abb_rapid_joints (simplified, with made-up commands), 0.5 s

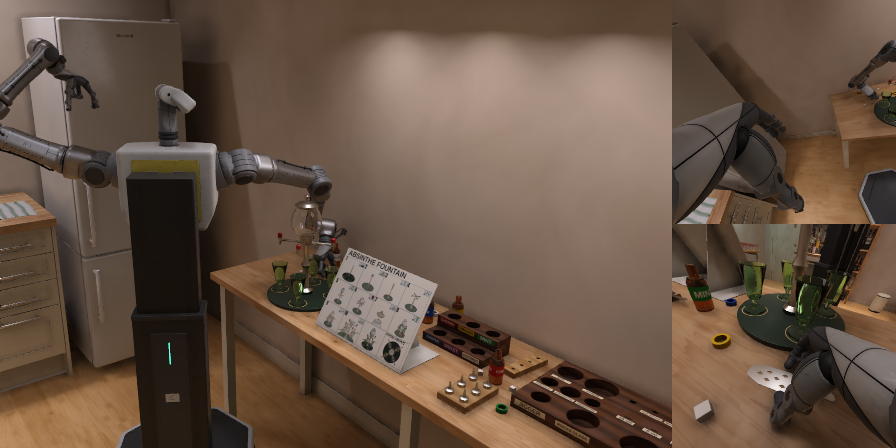R joints 52 61 -103 62 119 -82 -128, 377 -600 805, -32 -33 -89, -72 69 0, 24, tips 15 23 122, 17 78 123, 7 47 80, -11 44 71. L joints 14 106 51 115 138 -95 27, 343 352 1523, -9 -15 -98, -85 53 0, 99, tips 9 6 133, 26 -109 135, 7 -109 135, -11 -44 72. Torso joints 852. Base. Camera -1951 -326 1782, 95 -12 -30, -11 -99 3
T_ROB_R: MoveAbsJ [52.2,61.3,-102.7,62.2,119.0,-81.7,-127.8], v10, fine, tool0;
T_ROB_R: g_MoveTo 23.5;
T_ROB_R: Set_thumb [15.2,22.9,121.8];
T_ROB_R: Set_index [17.2,77.7,123.4];
T_ROB_R: Set_middle [7.0,47.4,80.3];
T_ROB_R: Set_ring [-10.7,43.5,71.4];
T_ROB_L: MoveAbsJ [14.2,105.7,50.8,115.1,137.8,-94.8,27.0], v10, fine, tool0;
T_ROB_L: g_MoveTo 99.3;
T_ROB_L: Set_thumb [9.3,6.5,133.4];
T_ROB_L: Set_index [25.9,-109.0,135.4];
T_ROB_L: Set_middle [6.6,-109.1,135.0];
T_ROB_L: Set_ring [-10.8,-43.8,71.6];
Set_torso [852.2];
Set_base [0.0,0.0,0.0];

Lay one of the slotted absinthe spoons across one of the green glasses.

T_ROB_R: MoveAbsJ [52.2,61.3,-102.7,62.0,119.0,-81.8,-127.9], v10, fine, tool0;
T_ROB_R: g_MoveTo 1.2;
T_ROB_R: Set_thumb [16.9,31.1,121.7];
T_ROB_R: Set_index [18.2,67.4,123.4];
T_ROB_R: Set_middle [7.0,47.5,80.3];
T_ROB_R: Set_ring [-10.7,43.5,71.5];
T_ROB_L: MoveAbsJ [14.2,105.8,50.8,115.0,137.8,-94.8,26.9], v10, fine, tool0;
T_ROB_L: g_MoveTo 99.5;
T_ROB_L: Set_thumb [8.8,7.1,133.4];
T_ROB_L: Set_middle [6.6,-108.9,135.0];
T_ROB_L: Set_ring [-10.8,-43.8,71.7];
Set_base [0.1,0.0,0.0];
